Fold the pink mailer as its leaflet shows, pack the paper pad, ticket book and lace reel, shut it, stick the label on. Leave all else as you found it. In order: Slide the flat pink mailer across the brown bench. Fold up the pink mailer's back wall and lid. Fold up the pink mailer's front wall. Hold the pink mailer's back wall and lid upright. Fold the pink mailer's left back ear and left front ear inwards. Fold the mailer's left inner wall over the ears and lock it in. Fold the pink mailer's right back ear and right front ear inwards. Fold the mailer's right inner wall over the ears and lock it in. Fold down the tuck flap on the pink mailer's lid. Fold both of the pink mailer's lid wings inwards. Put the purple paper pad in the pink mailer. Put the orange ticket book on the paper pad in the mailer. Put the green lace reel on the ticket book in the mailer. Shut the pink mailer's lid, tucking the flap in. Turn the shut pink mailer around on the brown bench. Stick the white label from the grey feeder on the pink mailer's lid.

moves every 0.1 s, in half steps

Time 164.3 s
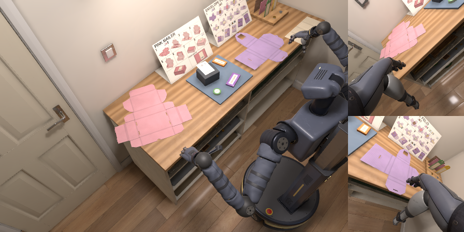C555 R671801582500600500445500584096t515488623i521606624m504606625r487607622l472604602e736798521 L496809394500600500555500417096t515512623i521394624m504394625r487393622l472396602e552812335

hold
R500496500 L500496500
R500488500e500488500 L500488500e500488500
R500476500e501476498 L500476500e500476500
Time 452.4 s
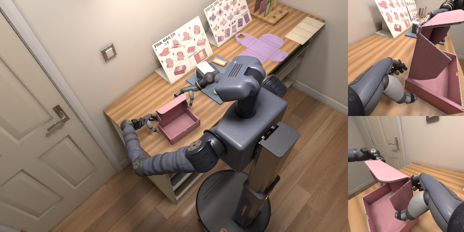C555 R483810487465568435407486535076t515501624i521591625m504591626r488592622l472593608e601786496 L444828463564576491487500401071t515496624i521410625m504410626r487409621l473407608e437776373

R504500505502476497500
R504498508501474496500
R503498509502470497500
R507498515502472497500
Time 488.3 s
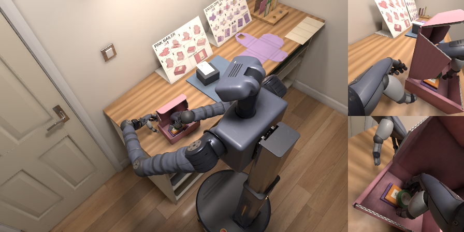C555 R472832463500600500441500580062t515508625i521584625m504584626r487583621l473586610e560799474 L444828463564576491487500401071t515496624i521410625m504410626r487409621l473407608e437776373

Rl500502500
Rt500501500
hold
hold
Re493488520
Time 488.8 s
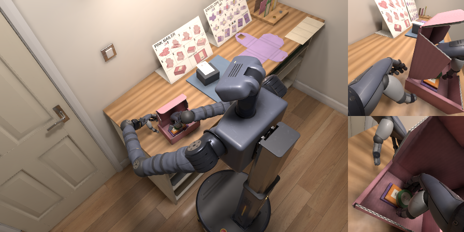C555 R472832463500600500441500580062t515508625i521585625m504585626r487585621l472588609e561799474 L444828463564576491487500401071t515496624i521410625m504410626r487409621l473407608e437776373

Re484466547
Re475450563
R499500502e471442565
Re469436559
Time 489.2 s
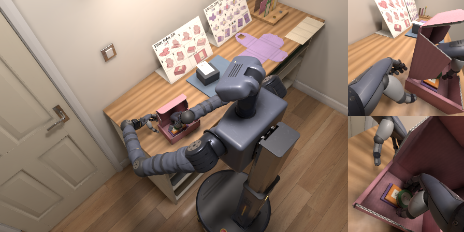C555 R472832463500600500441500580062t515508625i521585625m504585626r487585621l473588609e556790485 L444828463564576491487500401071t515496624i521410625m504410626r487409621l473407608e437776373

Re466432552
Re465430546
Re463428540
Re460424533
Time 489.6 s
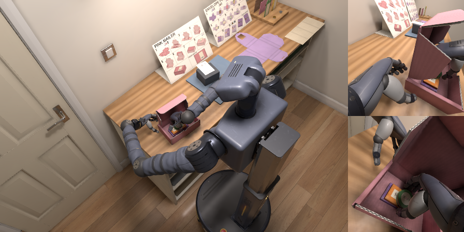C555 R472832463500600500441500581062t515508625i521585625m504585626r487585621l473588609e548775495 L444828463564576491487500401071t515496624i521410625m504410626r487409621l473407608e437776373

Re458422525
Re456418518
Re454416510
R501496498e454416502
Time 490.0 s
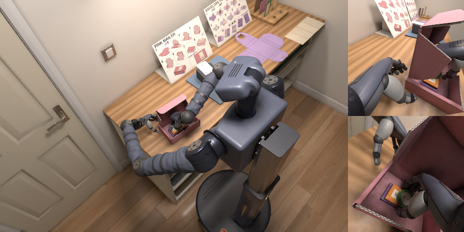C555 R472832463500600500441500581062t515508625i521585625m504585626r487585621l473588609e539758499 L444828463564576491487500401071t515496624i521410625m504410626r487409621l473407608e437776373

R506464495e469426503
R514426488e491436513
R535424468e499462509
R557446447e496484499
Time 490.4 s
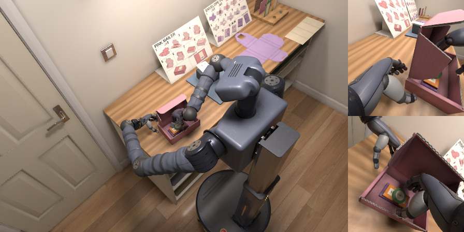C555 R477819458500600500441500581062t515508625i521585625m504585626r487585621l473588609e535745501 L444828463564576491487500401071t515496624i521410625m504410626r487409621l473407608e437776373

R554448440e489490492
R536434445497500498500e484478491
R510416461496500495500e485466494
R490404476496498495500e486452495 L500500500499500502500t500498500i500502500m500502500r500503500l500502501
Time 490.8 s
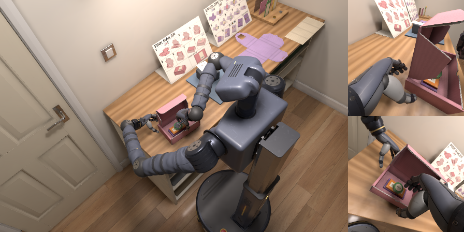C555 R483804448501600498441502581062t515508625i521585625m504585626r487585621l473588609e533740500 L444828463564576491486500401071t515496624i521410625m504410626r487409621l473407608e437776373

R480398483495498497500e487446494 L500498500492498501500t500495500i500505500m500505500r500506500l500505501
R476398488493500495500e491446496 L502496501483494500500i500505500
R465416512492500494500 L503494500477492501500t500495500i500505500m500505500r500504500l500504500
R450442543492500494500 L503492500477492501500t500494500m500502499
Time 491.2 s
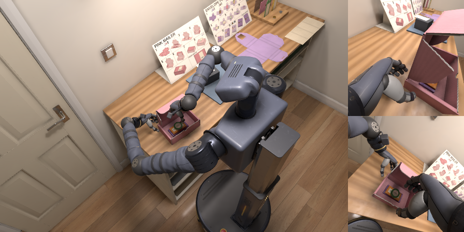C555 R477784448505600493441508580062t515508625i521585625m504585626r487585621l473588609e531729499 L444827463564575484491487401060t515491624i521416625m504416626r487415621l473413609e436774374

R441472571490500493500 L502494501477492501500t500499500m500502500
R436492585490500493500 L502494504476492503500
R435504589490500493500 L503496502476492503500t500501500
R438510586490500493500e510504507 L503496500477492501500e499492509
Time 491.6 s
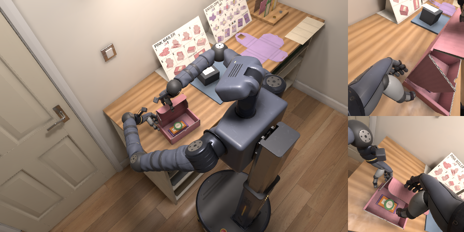C555 R463782466511598486441518579062t515508625i521585625m504585626r487585621l473588609e536729503 L445826463564573475497470405058t515490624i521417625m504417626r488416621l473414609e435771377

R453522564489500492500 L503494500477492501500e496484517
R471534538485500490500 L503494500477492501500
R487528518490500493500 L502494501477492501500
L503496500477492501500
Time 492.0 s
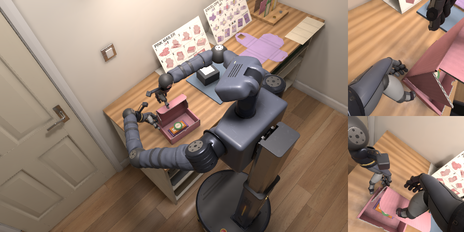C555 R458787473517596478443528577062t515508625i521585625m504585626r487585621l473588609e536731503 L445825463566568467503454411058t515490624i521417625m504417626r487416621l473414609e434768380

R500502500 L503494500484496501500
L501498498494498501500
hold
hold
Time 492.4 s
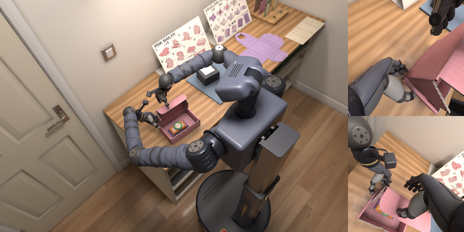C555 R458788473516596478443527577062t515508625i521585625m504585626r487585621l473588609e536732503 L445824462566567465505450413058t515490624i521417625m504417626r488416621l473414609e434767382

R506512492
R511522484
R515526481
R515526481 L502500501
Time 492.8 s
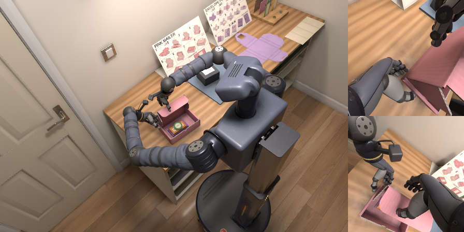C555 R460792470516596478443527577062t515508625i521585625m504585626r487585621l473588609e536734503 L445824462566567465505450413058t515490624i521417625m504417626r488416621l473414609e434767382

R515524479502500501500t499500499 L507500505
R516520477505500503500 L511500508
R517516475508500506500 L514500508
R519516477508500506500 L511500505
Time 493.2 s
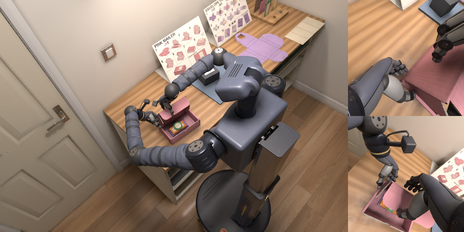C555 R463796465513597482442522578062t514508624i521585625m504585626r487585621l473588609e536736503 L448824464566567465505450413058t515490624i521417625m504417626r488416621l473414609e434767383

R519522477510500507500
R516524477510500510500 L502500501
R517526475510500510500t501501501
R518530474511500508500t501502501i499499500
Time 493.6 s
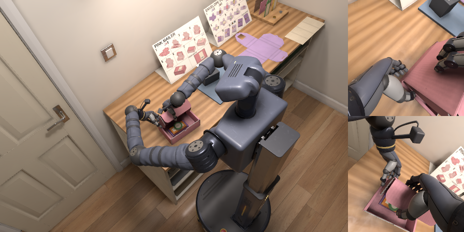C555 R467801461507599490441512580066t514506624i521587625m504587625r487586621l473588609e536738502 L448824464566567465505450413058t515490624i521417625m504417626r487416621l473414609e434767383

R522542472519500511500t501503501i499498500m501498500e483516483 L495498497
R521550470525500517500i500498500m501499499r501498500l500498500e476520476 L489498492
R518550474528500519500t500509500i500496500m500498500r501496500l500495500 L487500491
R514544480526500518500t500515499i500493500m500496500r500499500 L490500493
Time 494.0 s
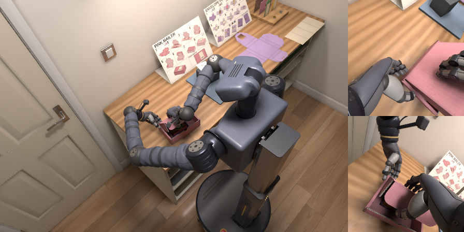C555 R470810456494599509441489580064t515507624i521586625m504587625r488584621l473584610e531742498 L446824463566567465505450413058t515490624i521417625m504417626r488416621l473414609e434767382

R508536489522500518500t501516499i500492500r500499500 L493500495
R503528495517500514500t500504500i500497500r500499500
R501520498510500507500m499500500
hold
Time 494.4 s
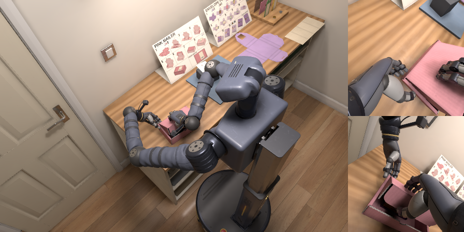C555 R471814455485597519442475578058t515511624i521584625m504585625r488583621l473583610e528747493 L445824462566567465505450413058t515490624i521417625m504417626r488416621l473414609e434767382

Rt500501500i501500500m500501500
Rt500499500
R500504503t500499500i500501500m500501500
R502510501t500499500 L503500500
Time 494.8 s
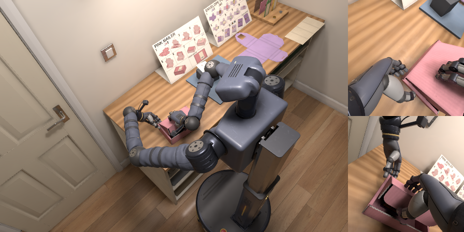C555 R471814455485597519442476578061t514509624i521585625m504586625r488583621l473583610e528747493 L446824462566567465505450413058t515490624i521417625m504417626r488416621l473414609e434767382

R503518502500502497500t500499500
R506522499504502501500 L504502498
R508520496508500506500
R507516493500500500500i500499500 L503500500
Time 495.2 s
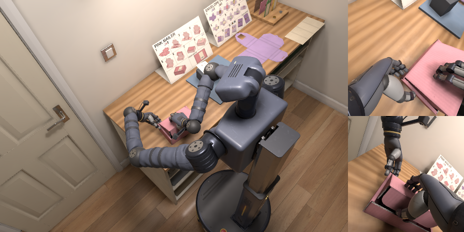C555 R472818454483596523443472577066t515506624i521587625m503588625r488583621l473583610e527750492 L446824462566567465505450413058t515490624i521417625m504417626r487416621l473414609e434767381

R509512491489500492500t500501500i500501500m500499500r500501500l500501500
R507508493484502489500t500499500i500501500m500501500r500502500l500503500
R506510495480500486500t500497500i500503500m500502500r500504500l501501500
R503512495480500483500t500496500i500504500m500502500r500505500l500504500
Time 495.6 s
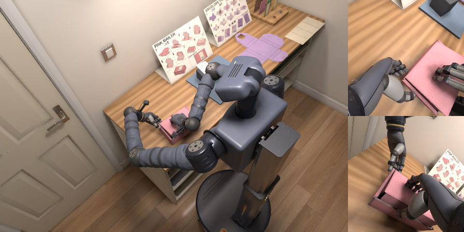C555 R473820452491599511441486580071t514505624i521590625m504592625r488586621l473585610e529751493 L446824462566567465505450413058t515490624i521417625m504417626r488416621l473414609e434767381

R505512493481500485500t500493500i500507500m500505500r500510500l500507498
R505510496482500487500i500505500m500505500r500508500l500507498
R504510498484500489500i500502500m501503501l500506498
R501510498487500491500l500505499 L500500500
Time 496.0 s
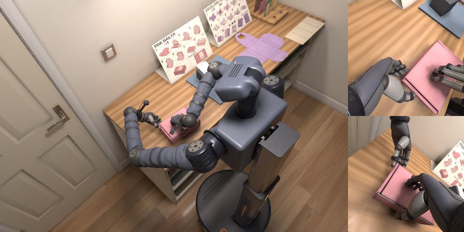C555 R475822450500600499441501580083t514499624i521595625m504598625r488595621l473594607e532752496 L446824462566567465505450413058t515490624i521417625m504417626r488416621l473414609e434767381

R500508500
R500504500497500498500
Rt501501500m500499501
Rm500498501
Rm500497501
hold
Rm500496501
hold
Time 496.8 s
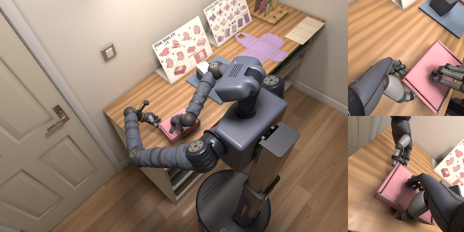C555 R475822450501600498441502580082t515500624i521595625m504598625r488595621l473594607e533752496 L446824462566567465505450413058t515490624i521417625m504417626r488416621l473414609e434767381

R501498498502500501500
R499488502503500502500t500495500i500504500m501500500r500504500l499505498
R491468528503500502500t500494500i500506501m501504500r500506500l499506497
R485454553t500497500i500502500m500503499r500503500l499504498
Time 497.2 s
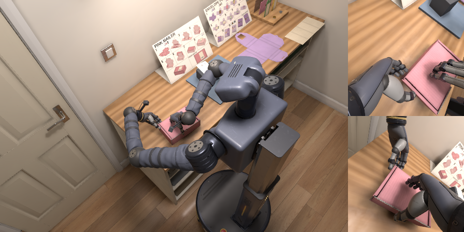C555 R473817454500600500441500580090t515495624i521600626m505599626r488599621l473597606e533751497 L446824462566567465505450413058t515490624i521417625m504417626r488416621l473414609e434767381

R485464556t500494499i500505499m499507499r500506500l499506497
R487478542i500504499e516478519
R492490521i500503500m500504500r500504500e506484509
Ri500501500l500502499
